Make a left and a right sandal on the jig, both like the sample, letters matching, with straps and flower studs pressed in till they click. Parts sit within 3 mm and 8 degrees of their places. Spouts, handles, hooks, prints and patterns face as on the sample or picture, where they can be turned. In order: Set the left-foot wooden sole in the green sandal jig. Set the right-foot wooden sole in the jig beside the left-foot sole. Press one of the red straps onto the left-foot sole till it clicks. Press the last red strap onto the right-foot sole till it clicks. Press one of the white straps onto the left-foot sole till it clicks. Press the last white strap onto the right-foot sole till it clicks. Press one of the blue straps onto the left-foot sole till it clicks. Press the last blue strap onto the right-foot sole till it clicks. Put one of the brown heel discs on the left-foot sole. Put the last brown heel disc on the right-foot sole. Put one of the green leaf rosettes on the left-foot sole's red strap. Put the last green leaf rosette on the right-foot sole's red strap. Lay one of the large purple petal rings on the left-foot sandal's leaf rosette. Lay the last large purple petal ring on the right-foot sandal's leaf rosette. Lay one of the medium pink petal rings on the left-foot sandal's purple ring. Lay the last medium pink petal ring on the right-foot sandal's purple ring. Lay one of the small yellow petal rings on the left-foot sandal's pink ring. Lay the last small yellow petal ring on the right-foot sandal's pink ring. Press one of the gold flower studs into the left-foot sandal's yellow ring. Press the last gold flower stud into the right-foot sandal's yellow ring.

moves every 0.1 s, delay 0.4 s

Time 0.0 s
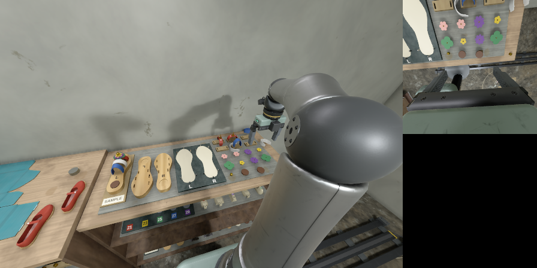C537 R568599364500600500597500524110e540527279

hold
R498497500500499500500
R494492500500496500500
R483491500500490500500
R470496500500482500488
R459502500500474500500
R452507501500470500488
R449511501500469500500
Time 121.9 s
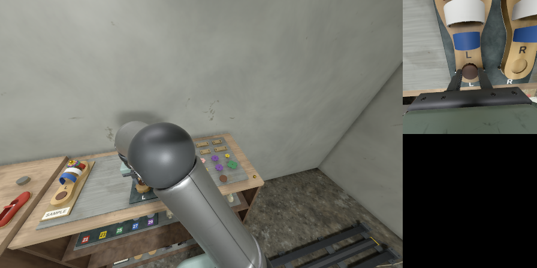C537 R430643342500600500597500526037e485539285

hold
R500500500500501500511
hold
R500500500500500500500
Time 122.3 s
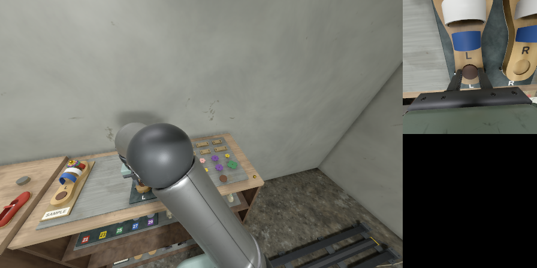C537 R430645341500600500597500526037e484540286

hold
hold
hold
R502494500
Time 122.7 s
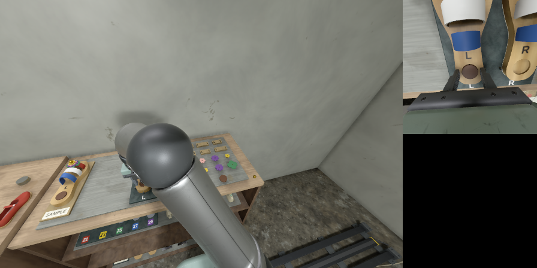C537 R430645341500600500597500525048e484540286

R507487500
R520485502
R533486503
R542490504
R548495505500500500504
R550499506
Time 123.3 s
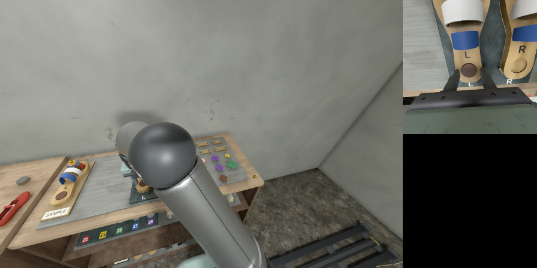C537 R432642341500600500597500525048e486538285

R550499505
R550500504
R551500505
R551500505
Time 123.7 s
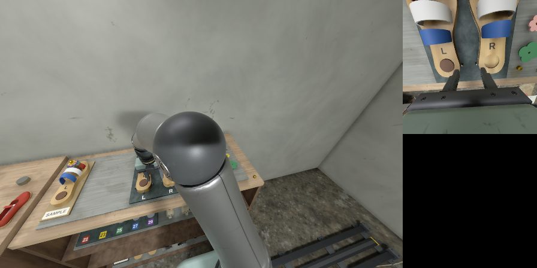C537 R449638343500600500597500525052e498533283

R550500505500500499503
R550500505
R550500505
R550500505
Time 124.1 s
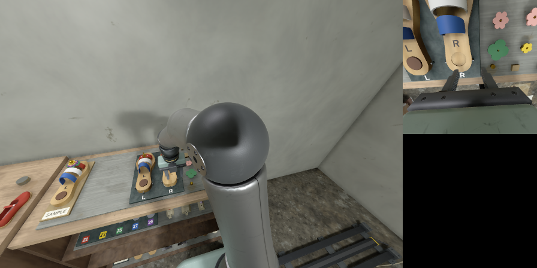C537 R471638345499600500597501525052e509529280

R550500505
R550500505
R550501505
R546505505
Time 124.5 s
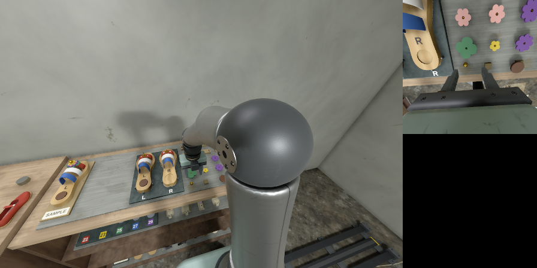C537 R494638348500600500597500525055e518527278

R540509504
R526512503
R513512501
R504508501e493502506
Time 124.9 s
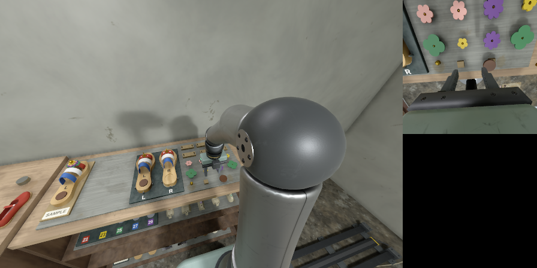C537 R516638350500600500597500525055e523526277

hold
hold
hold
hold
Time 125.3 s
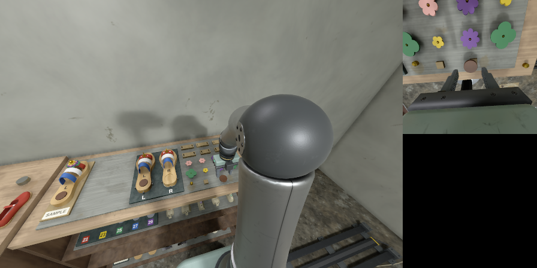C537 R528643351500600500597500525055e523527281

R500504500
R500509500
R500512500
R500513500
R500511500
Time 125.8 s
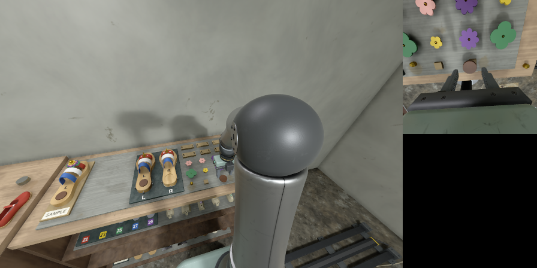C537 R528644351500600500597500525055e522527282

R500508500
R500504500
hold
hold
